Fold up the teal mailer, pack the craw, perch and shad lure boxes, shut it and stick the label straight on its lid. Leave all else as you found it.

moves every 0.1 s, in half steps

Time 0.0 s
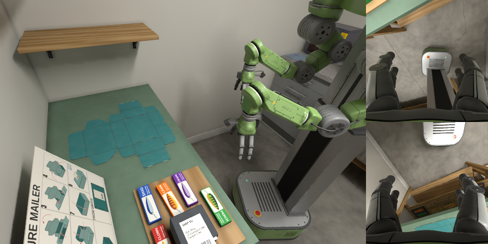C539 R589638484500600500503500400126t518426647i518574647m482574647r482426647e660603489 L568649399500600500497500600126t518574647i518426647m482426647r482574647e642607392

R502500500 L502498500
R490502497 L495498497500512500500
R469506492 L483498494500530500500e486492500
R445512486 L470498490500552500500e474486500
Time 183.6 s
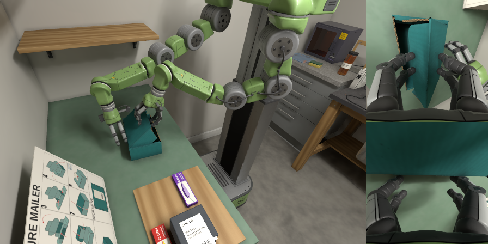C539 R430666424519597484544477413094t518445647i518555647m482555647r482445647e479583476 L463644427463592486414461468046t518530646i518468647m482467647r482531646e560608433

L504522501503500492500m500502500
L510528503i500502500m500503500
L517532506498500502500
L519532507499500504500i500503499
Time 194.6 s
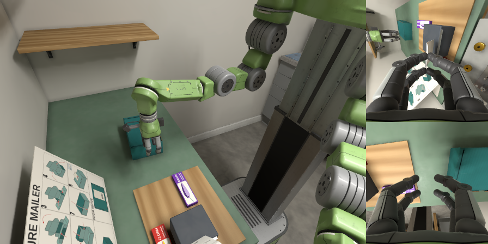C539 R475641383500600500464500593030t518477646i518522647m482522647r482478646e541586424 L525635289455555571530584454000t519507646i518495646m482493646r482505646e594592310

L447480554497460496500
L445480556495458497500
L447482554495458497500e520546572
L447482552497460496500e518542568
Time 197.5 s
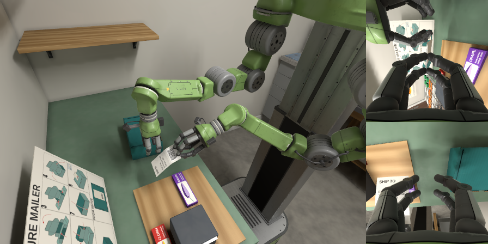C539 R475641384500600500464500593030t518477646i518522647m482522647r482478646e540587424 L502633373416543466539590516000t519507646i518495646m482493646r482505646e624619363

L501500496
hold
hold
hold
L502498502 B500498500
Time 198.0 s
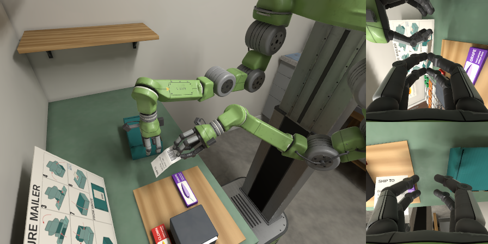C539 R475641384500600500464500593030t518477646i518522647m482522647r482478646e540587424 L502633373416543466540590516000t519507646i518495646m482493646r482505646e624619363

B500492500
B501482500
B502472500
L497500510498500500500 B502463499
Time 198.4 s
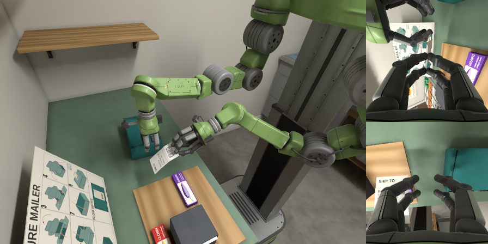C539 R472640389500600500464499593030t518477646i518522647m482522647r482477646e537587430 L499633378416543466539591516000t519507646i518495646m482493646r482505646e620619369

B503455499
B503448499
L500498502 B503444500
B503441500
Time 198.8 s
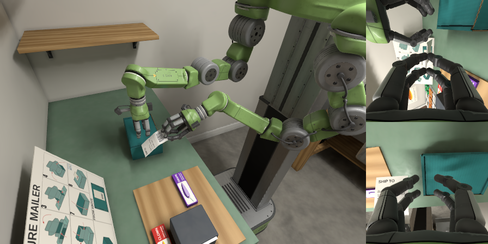C539 R460641410500600500464500593030t518477646i518522647m482522647r482477646e526587450 L487633398416542466539591515000t519507646i518495646m482493646r482505646e609619388

B504440499
B503440499
B503443499
B503447499
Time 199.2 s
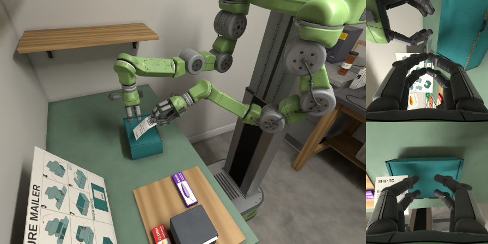C539 R447641433500600500464500593030t518477646i518522647m482522647r482477646e513587473 L474633422416542466539591515000t519507646i518495646m482493646r482505646e596619411

B503452500
B502459500
B502467500
B501476499
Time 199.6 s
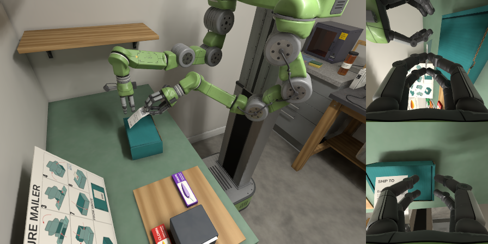C539 R438641450500600500464500593030t518477646i518522647m482522647r482477646e504587489 L465633438416542466539591515000t519507646i518495646m482493646r482505646e587619427

B501486500
hold
hold
hold
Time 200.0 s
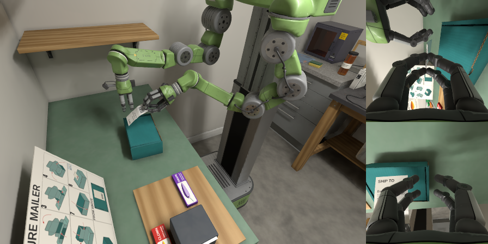C539 R437641452500600500464500593030t518477646i518522647m482522647r482477646e503587492 L463633441416542466539591515000t519507646i518495646m482493646r482505646e586619430

hold
hold
R505504495 L504520501500504500500
R514508482 L508540497500508500500
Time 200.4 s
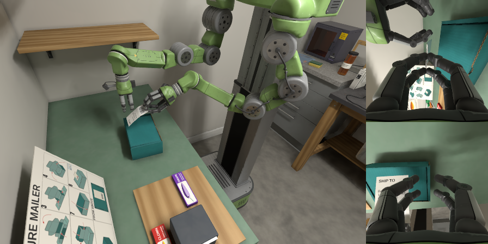C539 R437641451500600500464500593030t518477646i518522647m482522647r482477646e503587492 L464635441416542467540591515000t519507646i518495646m482493646r482505646e587619430

R520510469500502500500 L509546493500508500500t500492496r500490496
R525512460 L509544493
R528516454500502500500 L510540497503502493500
R530520453 L508534501504502487500
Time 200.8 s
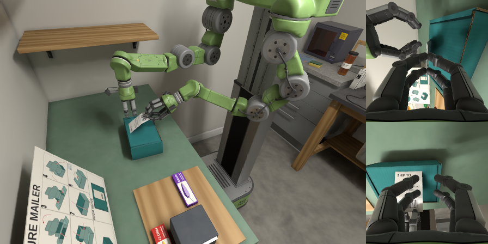C539 R442644443500600500466500594030t518477646i518522647m482522647r482477646e504589488 L465645440415544471542590514000t519506646i518495646m482493646r482505646e590621429

R529520460 L507526503504500485500
R527518464 L507522505506500483500
R522520473 L507520505506500483500
R515520480 L507520503506500483500
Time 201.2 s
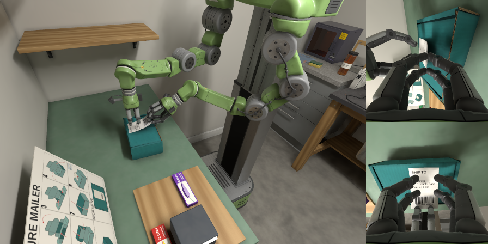C539 R447649435500600500466500594030t518477646i518522647m482522647r482477646e506592485 L467651440421555473552583517000t519506646i518495646m482493646r482505646e588620429

R510522488 L504518501506500485500
R508524497 L502514500504500487500
R506526501 L502506502
R504524501 L502502502
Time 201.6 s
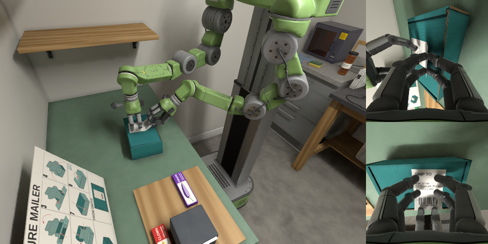C539 R449655433500600500466500594030t518477646i518522647m482522647r482477646e507595484 L467654440426563475559578520000t519506646i518495646m482493646r482505646e586619430

R504522501
R504516501
R505518503
hold
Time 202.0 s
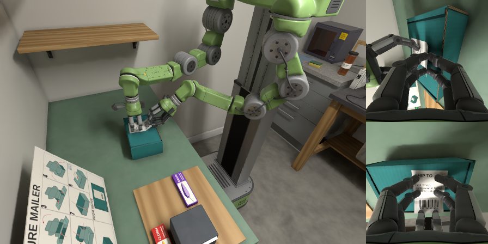C539 R449656433499600499466500594030t518478646i518523646m482522647r482478646e507596484 L467654440426563475559578520000t519506646i518495646m482493646r482505647e586619430

hold
Rt500499501 Lt500494497i500509496m500509496r500492496
Rm500501500 Lt500498499i500503499m500503499r500497499
Ri500500501r500499501 Lt500501500i500499500m500499500r500501500
Lt500501500i500499500m500499500r500501500
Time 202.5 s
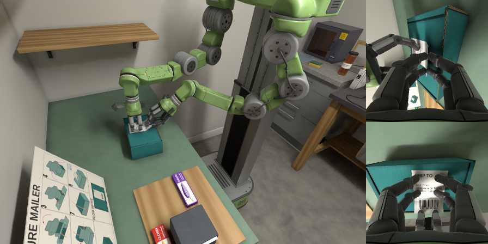C539 R449656433499600499466500594030t518478646i518523646m482523646r482478646e507596484 L467654440426563475559578520000t518507646i518494646m482492646r482506647e586619430

Lt500502500i500498500m500498500r500502500
Rt500498501 Lt500503500i500497500m500497500r500502500
Lt500506500i500493500m500494500r500507499
Rr500498500 Lt500507500i500493500r500509499
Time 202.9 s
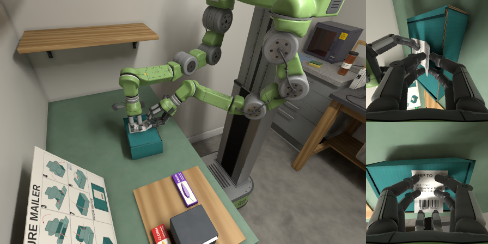C539 R449656433499600499466500594030t518478646i518523646m482523646r482478647e507596484 L467654440426563475559578520008t518513646i518489646m482488646r482512647e586619430

Lt500507500r500508499
Lm500498500r500505499
Rt500497501i500500501 Lt500506500i500496500m500495500r500506498
Ri500499502 L504496501t500511500i500491500m500491500r500510498
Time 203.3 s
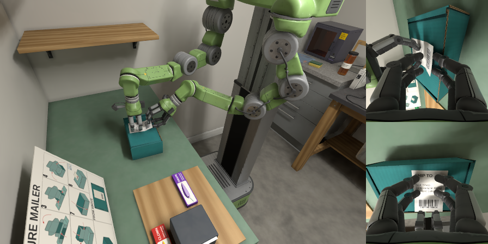C539 R449656433499600499466500594030t518478646i518523646m482523646r482476647e507596485 L467654440426562475559578520020t518519646i518484646m482484646r482519645e585619430

L507494503t500511500r500511499
Rt501497501i500500502 L508494503t500510500r500504501
R505518503501500496500r500501500 L506496501r500499501
L508498503t500505501r500496501
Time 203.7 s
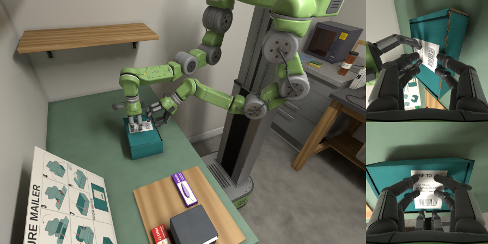C539 R449656433498600499466500594030t519476647i518522646m482523646r482476647e507596485 L468652441426562475559578520034t518527646i518477646m482477646r482525646e586619430

L513496504
Rt500499501i500502502 L512496502t500502501
L508494503t500501501
L504496501t500498501
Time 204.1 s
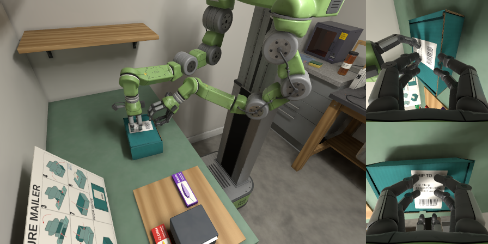C539 R449656433498600499466500594030t519477647i518522647m482523646r482477646e507596485 L470651442426563475559578520036t518529647i518477646m482477646r482523646e588619429

R505518503 Lt500495500
L500500500t500495499
Ri500502501
Lt500498500
Rt499499500i500503501
hold
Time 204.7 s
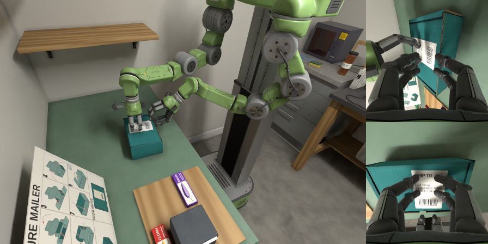C539 R449656433498600499466500594030t518477647i518523646m482523646r482477646e507596485 L471651442426563475559578520030t518523647i518477646m482477646r482523646e588619429

hold
L498500500
Ri500503502
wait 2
L512494498502498498500
L524486497501496496500t500503500i500497500m500497500r500503500
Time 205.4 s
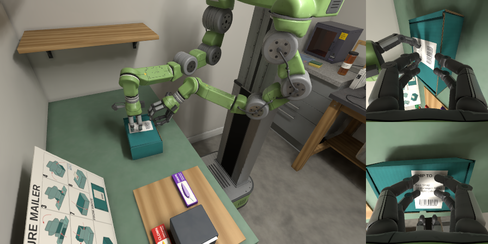C539 R449656433498600499466500594030t518477646i518523646m482523646r482477646e507596484 L471651442427563475560577521030t518523647i518477646m482477646r482523646e588618429

Rt500499501 L535480491499496494500t500509500i500491500m500491500r500509500
L544474484497498490500t500514500i500486500m500486500r500514500
L548466471492500487500m500488500r500512500
L553462458488502484500t500501500i500499500m500498500r500501500
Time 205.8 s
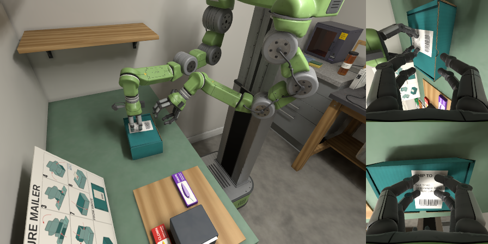C539 R449656433498600499466500594030t518477647i518523646m482523646r482477646e507596485 L481645438431567472564574519055t518536647i518465646m482465646r482535646e594616427

R513514508i500503502 L551454448483504480500t500502500i500497500m500497500r500503500
R522512515 L547446445483506478500t500508500i500492500m500492500r500508500e516486498
R533512520 L541446448483506478500t500513500i500487500m500487500r500513500e507496503
R539512521i500504502 L534452455483504482500e499500504
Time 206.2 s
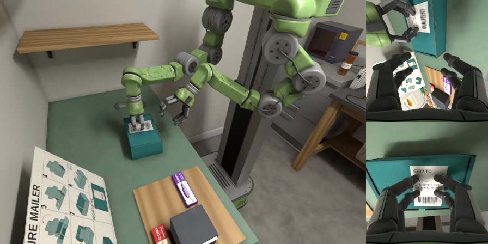C539 R452656435498600499466500594029t519477647i518522647m482523646r482477646e510597487 L491635426441573467576565508069t518543647i518458647m482458646r482542647e599613426

R544512522 L527462464488502486500e493502505
R542512522 L518472473490502489500e493502505
R539512519 L508484487e494502503
R533512516i500505502 Le494502501
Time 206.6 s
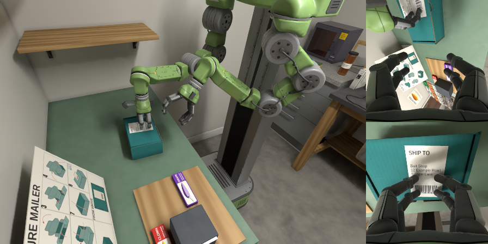C539 R459656438498600499466500594030t518476647i518522647m482523646r482477646e517600491 L496629420445575463580559502079t518548647i518453647m482452646r482547646e598613427

R522512511
R511506508t500500499 L502500500
R505486507
R499460508500502500500t500498499i500507501m500502500r500498500
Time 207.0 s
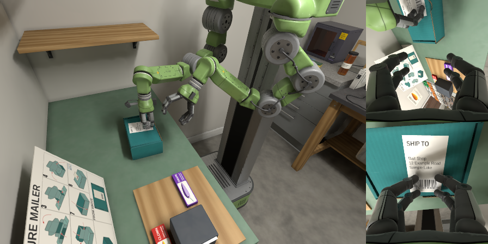C539 R462656440500600500466500594033t518476647i518525648m482523646r482477646e518600493 L495629420446575463580559502079t518548647i518452647m482452646r482547646e598613427

R483438523495508509500t500493500i500508499m500508500r500492500
R467432541492514515500t500488500i500510498m500513500r500487500
R460434548492516517500t500484500i500513498m500516500r500483500
R460442548492516517500t500483500i500516499m500518500r500482500
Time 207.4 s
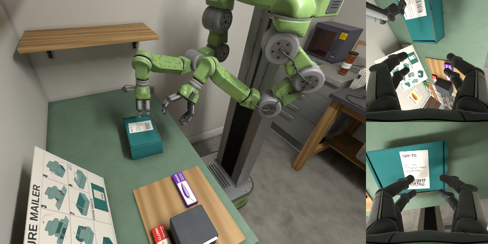C539 R455642447490599495474502597056t518464646i518536647m482535647r482465647e520597497 L496628420446575462580559502079t518548647i518452647m482452646r482547646e598613427

R467456539494512515500t500483500i500517500m500518500r500482500
R476468528495508511500
R488484514499506506500
R497494505
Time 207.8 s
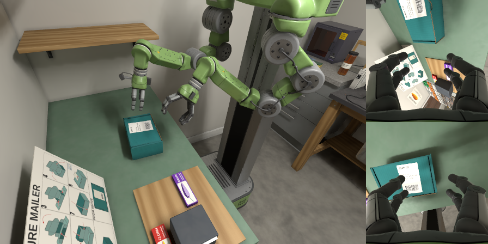C539 R449634453481598492481504598089t518447647i518552647m482552647r482448647e521596500 L495629420446575462580559502079t518548647i518452647m482452646r482547646e598613427

Re495526497
Re495524497
hold
hold
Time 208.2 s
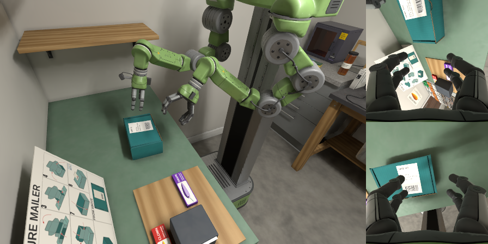C539 R449635453481598493481504598090t518447646i518553647m482553647r482447647e520599500 L496629420446575462580559502079t518548647i518452647m482452646r482547646e598613427

hold
R502498502
hold
L504498501
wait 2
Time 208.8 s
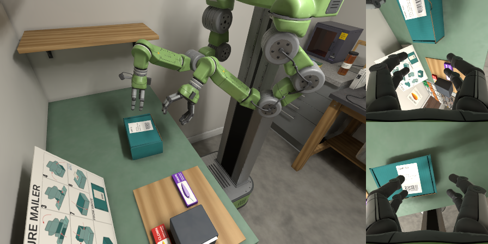C539 R449634453481598493481503598090t518447646i518553647m482553647r482447647e521598500 L496628420446575462580559502079t518548647i518452647m482452646r482547646e598613427

L502500502
hold
hold
hold
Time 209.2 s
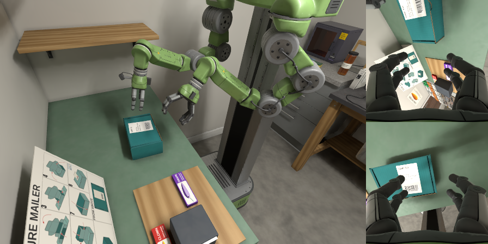C539 R449634453481598493481503598090t518447646i518553647m482553647r482447647e521598500 L496628420446575462580559502079t518548647i518452647m482452646r482547646e598613427

hold
hold
hold
hold
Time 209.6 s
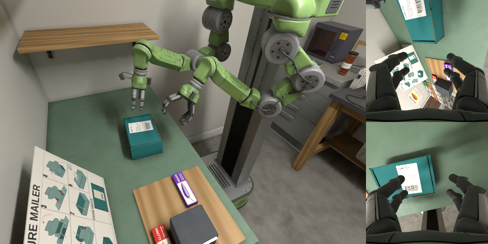C539 R449634453481598493481503598090t518447646i518553647m482553647r482447647e521598500 L496628420446575462580559502079t518548647i518452647m482452646r482547646e598613427

done
